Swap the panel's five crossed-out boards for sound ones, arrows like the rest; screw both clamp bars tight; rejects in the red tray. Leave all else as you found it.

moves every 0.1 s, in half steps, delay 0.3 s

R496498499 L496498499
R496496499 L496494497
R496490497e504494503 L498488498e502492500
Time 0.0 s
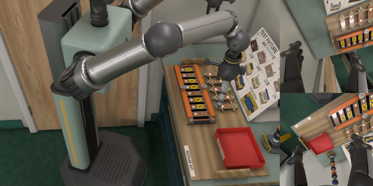C545 R589694450500600499530501595126t500425645i523574647m500574647r477574647e520612415 L600693579499600500470500405126t500576645i523426647m500426647r477426647e550607523

R496480497e504484503 L498478500e504482501
R496470497e504474503 L496470499e504472501
R496462499e503466505 L496462499e502466500
R496454499e503462505 L496452497e502460502
R498448500e501458508 L496446497e499456504
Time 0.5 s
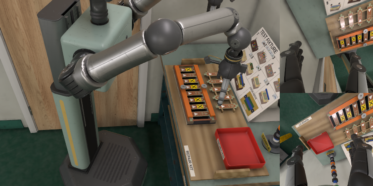C545 R589690450500600499530501595126t500425645i523574647m500574647r477574647e520608415 L600689579499600500470500405126t500576645i523426647m500426647r477426647e550603523

R498450500e501458506 L498448500e499456504
R496454497e503460505 L498454500e502460502
R496456497e504462503 L498456500e502460502
R498458498e503462505 L496458497e502462500
R498460500e504462503 L496460497e504462501
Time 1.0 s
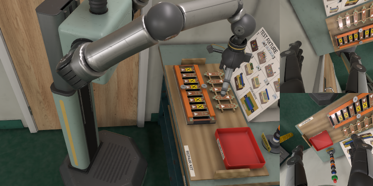C545 R589677450500600499530501595126t500425645i523574647m500574647r477574647e520596416 L600676579499600500470500405126t500576645i523426647m500426647r477426647e550591523

R496460499e504462503 L496458499e504462501
R496456499e504462503 L496456499e502460502
R496454497e503462505 L496454499e502460502
R496458497e504462503 L496456497e502462502
R496458499e503462505 L496458497e502462502
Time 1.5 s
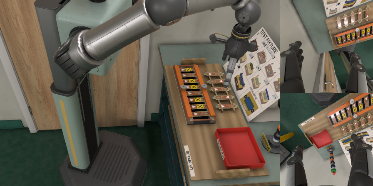C545 R589665450500600499530501595126t500425645i523574647m500574647r477574647e520585416 L600664579499600500470500405126t500576645i523426647m500426647r477426647e550579523

R496460499e503464505 L498460498e504462503
R496460497e504462503 L498458500e504462503
R496458497e504462503 L496456499e504460501
R496456499e503462505 L496454497e502460500
R496458499e503462505 L496456497e502460502
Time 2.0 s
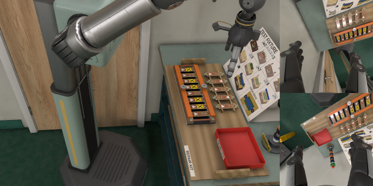C545 R589654450500600499530501595126t500425645i523574647m500574647r477574647e520573416 L600653579499600500470500405126t500576645i523426647m500426647r477426647e550568523

R496458497e503462505 L496456499e502460502
R496458497e503462505 L496458499e504462503
R496458499e503462505 L496458499e504462503
R496458499e503464505 L496458497e504462501
R496460497e504464503 L496458497e504462501
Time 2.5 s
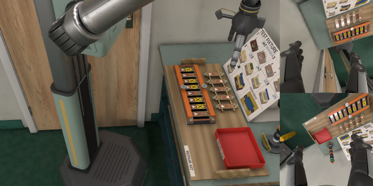C545 R589642450500600499530501595126t500425645i523574647m500574647r477574647e520562416 L600641579499600500470500405126t500576645i523426647m500426647r477426647e550556523

R496466497e506466501 L496464497e506464501
R496476497e506474499 L496476499e508472501
R496484499e506484501 L498484498e506482501
R496492499 L496492497
hold
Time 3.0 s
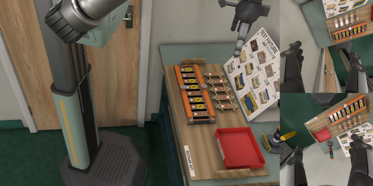C545 R589633450500600499530501595126t500425645i523574647m500574647r477574647e520551415 L600632580499600500470500405126t500576645i523426647m500426647r477426647e550546523

hold
hold
R495506493497496495500t500502500i500498500m500498500r500498500 L488500498502500502500
R496518487491492491500t500505500i500495500m500495500r500495500 L478504499503502505500
R503536480488490488500t500508500i500492500m500492500r500492500 L474514496505504509500
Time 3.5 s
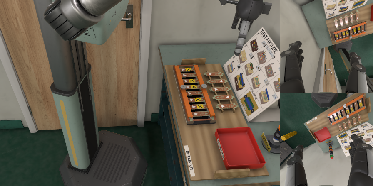C545 R589632450500600499530501595126t500425645i523574647m500574647r477574647e520550415 L600631579499600500470500405126t500576645i523426647m500426647r477426647e550545522

R509550477484486484500t500510500i500490500m500490500r500490500 L470524496506504513500
R515562478481482479500t500510500i500489500m500489500r500489500 L466534495508504517500
R517566482483480475500t500508500i500489500m500489500r500489500 L462540494509506520500
R514568488488482472500t500507499i500489499m500489499r500489499e509518483 L458544494509506522500
R511564492492486471500t500506499i500489499m500489499r500489499 L457544492507506521500
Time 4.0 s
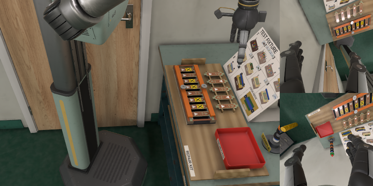C545 R592643445514598487519510598108t500436646i523562647m500562647r477562647e521553412 L593637579489599505467501406126t500576645i523426647m500426647r477426647e553550517

R508560499496488471500t500506500i500489500m500489500r500489500 L453546491507506521500
R505558505502492472500t500507499i500489500m500489500r500489500 L453550493507506521500
R503556508508496471500t500509499i500489500m500489500r500489500 L451554493505506523500e517546478
R502552512515500470500t500510500i500488500m500488500r500488500 L449556490503506523500e515544480
R498548514519506470500t500510500i500488500m500488500r500488500 L445560490503506523500
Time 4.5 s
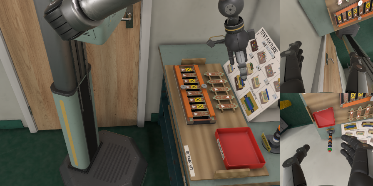C545 R596662444541590485510512599083t500444645i523545647m500545647r477545647e524559407 L581650578470594513461500408126t500576645i523426647m500426647r477426647e558562508

R496544514524512471500t500510500i500489500m500489500r500489500 L441564491503506523500
R496542514530518472500t500510500i500495500m500495500r500495500e511548467 L437568491500506524500
R495542509536526473500t500510500i500496500m500496500r500496500e511556465 L433572490500506524500
R495542505544534474500t500511500 L424582493498506524500
R498542498550542475500t500504500i500499500m500499500r500499500e503602438 L418586494496508526500
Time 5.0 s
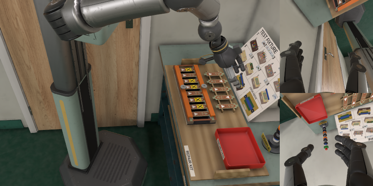C545 R597675448563578497519489598055t500458645i523530647m500530647r477530647e527570398 L566668576450585517456493410126t500576645i523426647m500426647r477426647e563577503

R498546488554550476500t500509498i500494499m500494499r500494499 L408590493494508527500
R497548477556556478500t500501500i500499500m500499500r500499500 L406590492492508525500e510586499
R498550471557560482500t500504500 L404592496491508523500e507586505
R496554469557562484500t500507500i500498500m500498500r500498500 L405590500489508521500e503590508
R493560465557564486500t500518495i500492498m500492498r500492498 L403590500489508521500e500592512
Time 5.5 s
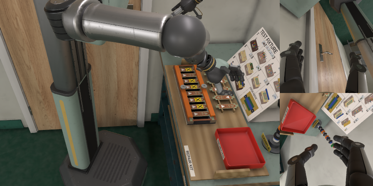C545 R598688447579562500547440565040t500468644i523526646m500526646r477526646e528595385 L542692574432571518454477414126t500576645i523426647m500426647r477426647e566600500

R489564464556564488500t500501500i500501500m500501500r500501500 L403590500487508518500
R485568463554566488500t500497501 L401590500484508516500
R483568465552568489500 L401588502482508515500
R476568470552568489500 L401588502480510513500
R473564478552566489500 L403588502478510511500
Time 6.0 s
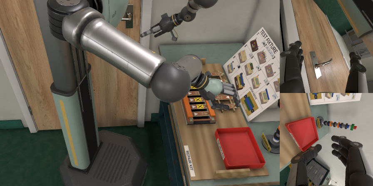C545 R596706436579557479554418482035t500473644i523526646m500526646r477526646e521625378 L513719574420557515454456423126t500576645i523426647m500426647r477426647e566626504

R470560483550564491500e438606511 L404590504476512511500e469586534
R470554487546564493500 L408586505475512508500e463584533
R467546493543560494500 L413582503473512506500e444590522
R470536500541556496500 L418578506473512506500e437586519
R472528500539554498500 L424572505475512504500e433578516
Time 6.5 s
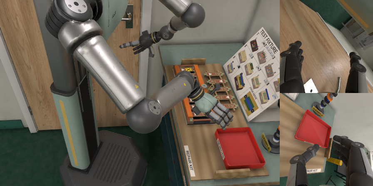C545 R589722430566565463521436426038t500471645i523527646m500527646r477527646e504655380 L489741574415551512453437438126t500576645i523426647m500426647r477426647e557652512

R474522498537552497500 L429570504475512504500e436566521
R474512496533550497500 L433566502473512502500e436558521
R475508494531548498500 L437560503473512502500e437552519
R475504490530546500500 L439556503473514502500
R474500484528546502500 L441554501475514502500
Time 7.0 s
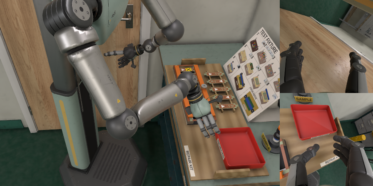C545 R582730429547579460475469408038t500471645i523527646m500527646r477527646e490673389 L469762576413549509451421462126t500576645i523426647m500426647r477426647e539673518

R471498478528546502500 L443552502475514502500e440536522
R470496471528544502500 L445548500473516502500e438532521
R463496462526544504500 L444546498473516502500e442528522
R458496457523544505500e461522533 L446544498473516502500e440526522
R452496453523542505500e461518529 L448540496471516502500e444522522
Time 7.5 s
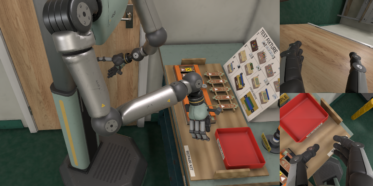C545 R574731424529590468437493422038t500471645i523527646m500527646r477527646e476684401 L453777576413548509451413490126t500576645i523426647m500426647r477426647e522684524

R445498447523542505500e457516532 L447538492471516502500
R435502444521542507500e453516533 L451536493473516502500
R424504438521544507500 L449534490471516504500e446514524
R414504439521544507500 L449530488471518504500e446512522
R406504440519542509500 L446526484471518504500e454506522
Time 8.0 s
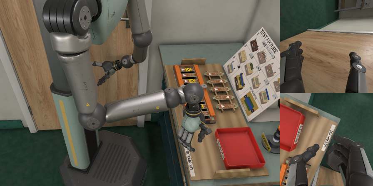C545 R560731410513598482411503454038t500471645i523527646m500527646r477527646e463690412 L438788575413547510455413520126t500576645i523426647m500426647r477426647e508690531

R407504446515536508500 L454522483475514502500
R415504457511530508500 L462518486477512503500
R436502470509522505500 L473512490484510502500
R456500481505516505500 L481508493490506501500
R477500491 L491504495
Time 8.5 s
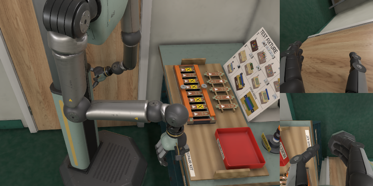C545 R535733395502600497401502490038t500471645i523527646m500527646r477527646e449692421 L425795571412547511464420548126t500576645i523426647m500426647r477426647e496692539

hold
R500498500500500500500
R500498502
hold
B499501505
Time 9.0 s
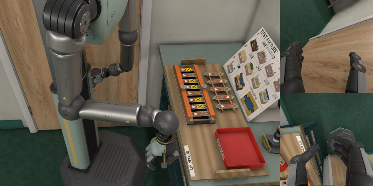C545 R529733393500600500400500497038t500471645i523527646m500527646r477527646e446692422 L423796570412547511465422552126t500576645i523426647m500426647r477426647e494692539

B499503515
B498505526
B496507536
B495509545
B495511554
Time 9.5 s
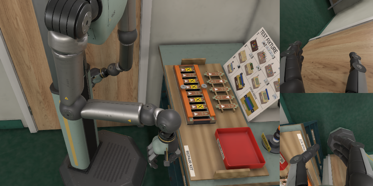C545 R533733397500600500400500493038t500471645i523527646m500527646r477527646e449692423 L419796569412547508463422551126t500576645i523426647m500426647r477426647e492692542

B494512561
B493513566
B492514571
B492515575
B492515578
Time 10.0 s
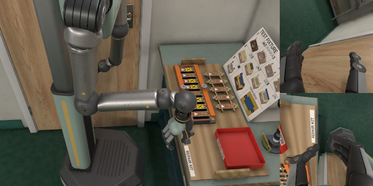C545 R550733423500600500404500472038t500471645i523527646m500527646r477527646e462692430 L402796567412547489453422542126t500576645i523426647m500426647r477426647e479692555

B492515578
B492515577
B492515576
B492514571
B493513565
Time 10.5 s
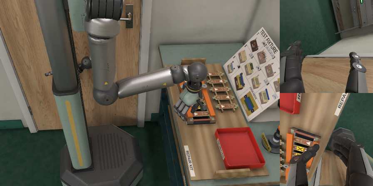C545 R564733463500600500417500445038t500471645i523527646m500527646r477527646e478692444 L380796557419547463443422526126t500576645i523426647m500426647r477426647e457692569

B494511558
B495510551
B496509544
B497507534
B497504523
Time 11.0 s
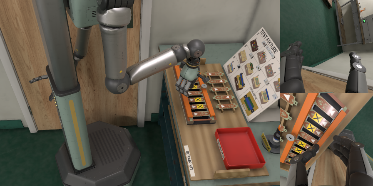C545 R566733497500600500432500426038t500471645i523527646m500527646r477527646e487692458 L365796545431547445438422512126t500576645i523426647m500426647r477426647e436692574

B498502512
hold
hold
hold
hold
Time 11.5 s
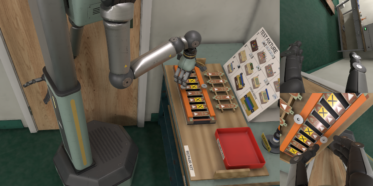C545 R564733508500600500438500421038t500471645i523527646m500527646r477527646e489692463 L360796540435547440438422507126t500576645i523426647m500426647r477426647e429692575

hold
E499500
E484502
E456505
E422508
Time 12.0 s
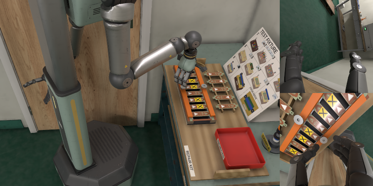C545 R565733508500600500438500421038t500471645i523527646m500527646r477527646e489692463 L361796540435547440438422507126t500576645i523426647m500426647r477426647e430692575

E394511
E378513
E378513
E395511
E426508
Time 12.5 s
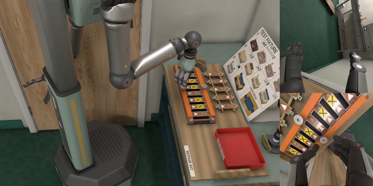C545 R565733508500600500438500421038t500471645i523527646m500527646r477527646e489692463 L361796540435547440438422507126t500576645i523426647m500426647r477426647e430692575

hold
hold
hold
hold
hold
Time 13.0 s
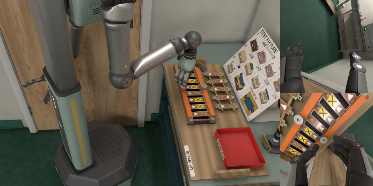C545 R565733508500600500438500421038t500471645i523527646m500527646r477527646e489692463 L361796540435547440438422507126t500576645i523426647m500426647r477426647e430692575

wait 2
R500508502500528500500
R501516506500558500500
R502522511500576498500
R502524511500580498500
R500522508500572500500e531496486
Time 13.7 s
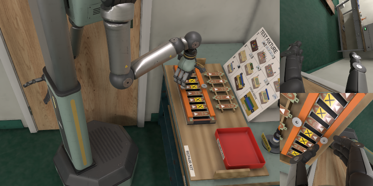C545 R565735508500600500423500437038t500471645i523527646m500527646r477527646e490692463 L361796540435547440438422507126t500576645i523426647m500426647r477426647e430692575

R499516506500558500500e538494485
R500508502498534500500
hold
R498498500500502500500
hold
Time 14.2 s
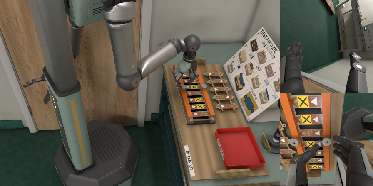C545 R565740511500600500401500490038t500471645i523527646m500527646r477527646e497691460 L361796540435547440438422507126t500576645i523426647m500426647r477426647e429692575

hold
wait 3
R496498499
hold
hold
hold
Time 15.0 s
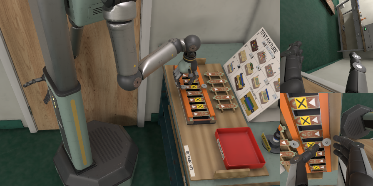C545 R565740511500600500400500491038t500471645i523527646m500527646r477527646e497691460 L361796540435547440438422507126t500576645i523426647m500426647r477426647e429692575

R498512500500524500500e522498494
R496524499500544498500e538494494
R496528497500540498500e530496504
R498524498500528500500e512500513
R498514500500516500500e504502511
Re501500504
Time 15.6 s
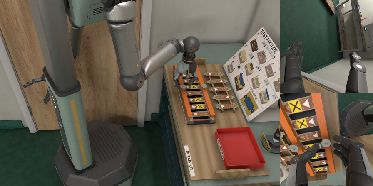C545 R565744511501600500401501511038t500471645i523527646m500527646r477527646e502690460 L361796540435547440438422507126t500576645i523426647m500426647r477426647e430692575

R498498500500500500500
R498498500
Rt500501500i500499500m500499500r500499500
R500498500500498500500t500505500i500495500m500495500r500495500
R502498498500496500500t500508500i500492500m500492500r500492500
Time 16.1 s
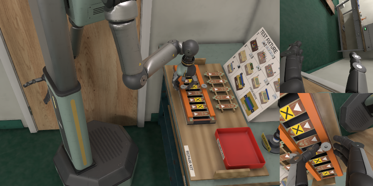C545 R565746511500600500402500520038t500471645i523527646m500527646r477527646e502690461 L361796540435547440438422507126t500576645i523426647m500426647r477426647e429692575

R502498498500494500500t500511500i500490500m500490500r500490500
R502498498500490500500t500503499i500499500m500499500r500499500
R502498498500482500500t500507497i500498499m500497499r500498499
R502500500500470500500t500513494i500496498m500492497r500496498
R500500502500438500500t500517492i500492497m500489496r500492497
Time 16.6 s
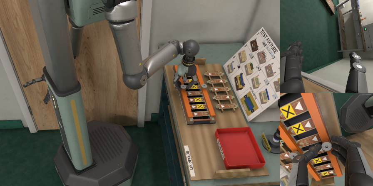C545 R565746511500600500401500516025t500479645i523519646m500522647r477519646e503690461 L361796540435547440438422507126t500576645i523426647m500426647r477426647e429692575

R498498502500406500500t500515494m500488496
R495498503500392500500t500515495i500494499m500484496r500494499
R493498503500388500500
R492498500502388502500i500497500r500497500
R492500500502390502500t500515494i500497499m500481494r500497499
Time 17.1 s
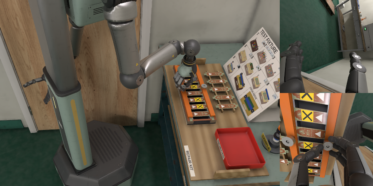C545 R566746511500600500413500451023t500484643i523512643m500524647r477512643e498691463 L361796540435547440438422507126t500576645i523426647m500426647r477426647e430692575

R492500500500390500500
R492500498500388500500m500480494
R493500496500388500500t500516494i500499500r500499500
R493500496500390500500i500499500r500499500
R493500496500388502500
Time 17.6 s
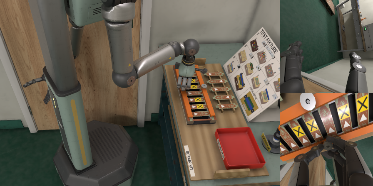C545 R565746512500600500501500400022t500484643i523508643m500524647r477508643e490692466 L361796540435547440438422507126t500576645i523426647m500426647r477426647e429692575

R495500495502388502500
R497500495502390502500i500499500m500478493r500499500
R497500493500390500500
R497500493500388500500
R499500496500390502500t500514494
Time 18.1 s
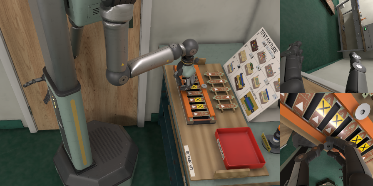C545 R564746511500600500587500451022t500485644i523508643m500525648r477508643e484692469 L361796540435547440438422507126t500576645i523426647m500426647r477426647e429692575

R501500496500390502500t500513495i500501501m500479494r500501501
R501500496502388502500t500512495
R500500498502390502500m500480494
R500500498500390500500t500511496m500482495
R502500498500388500500t500510496i500501500m500483495r500501500
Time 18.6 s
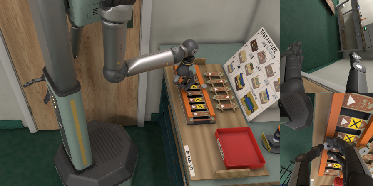C545 R564746510500600500585500552022t500485644i523508643m500525648r477508643e481692474 L361796540435547440438422507126t500576645i523426647m500426647r477426647e429692575

R502500500500390502500t500509497i500502501m500482495e509500535
R502500502500388502500t500509497r500502501
R502500502500390502500
R500500502500390502500
R500502502500390502500t500509496i500501500m500485495r500501500
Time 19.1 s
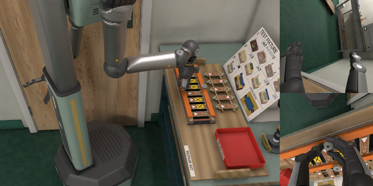C545 R565746510500600500496500600023t500484644i523509644m500524648r477509644e483692482 L361796540435547440438422507126t500576645i523426647m500426647r477426647e430692574

R500502502500390502500t500508497m500486496r500501500
R500500502500390502500i500501500m500485496e510496519
R498500502500388502500t500510496e507498507
R497500504500388502500t500512496i500499500m500484495r500499500e502500502
R497502504502388502500t500513495e500500500
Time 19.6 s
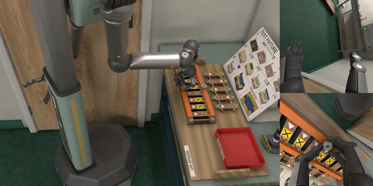C545 R566746510500600500411500546023t500483645i523510645m500523648r477510645e486691489 L361796540435547440438422507126t500576645i523426647m500426647r477426647e430692575

R496502501502398500500m500484495e498500498
R496500501500436500500
Rt500512496
Rt500511496
R496502499500500500500
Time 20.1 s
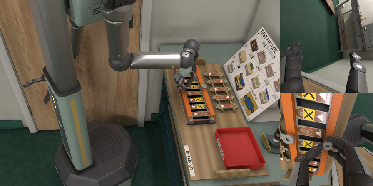C545 R566746511500600500409500458023t500483645i523510645m500523648r477510644e487691489 L361796540435547440438422507126t500576645i523426647m500426647r477426647e430692575

Rt500510496i500501500r500501500
Rt500508497m500488497
R496500497500504500500t500503499i500501500m500496499r500501500
R495500497500506500500t500499500m500501500
R493502496500508500500
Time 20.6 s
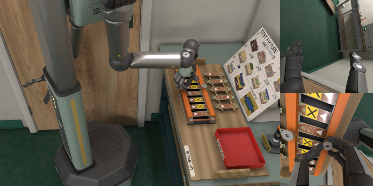C545 R566746511500600500410500456023t500482645i523510645m500523648r477510644e487691489 L361796540435547440438422507126t500576645i523426647m500426647r477426647e429692575

R493502494500512500500i500501500m500501500r500501500
R495500495500520502500t500500499m500502500
R496500497500532502500t500499499i500503500m500504500r500503500
R496500497498564500500t500495499i500510501m500506499r500510501
R496500497498596498500t500493499i500512501m500504499r500512501
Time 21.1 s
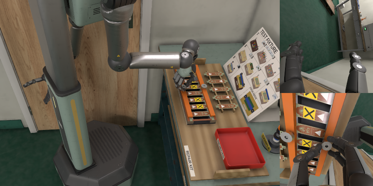C545 R565746511500600501406500465028t500478645i523511645m500524648r477511645e486691489 L361796540435547440438422507126t500576645i523426647m500426647r477426647e430692575

R498498498500610498500t500494500i500511502m500501499r500511502
R500498498500612498500t500495500m500499500
R500500500500612500500t500499501i500504501m500497500r500504501
R500500500500612500500t500501500
R498498500500610498500
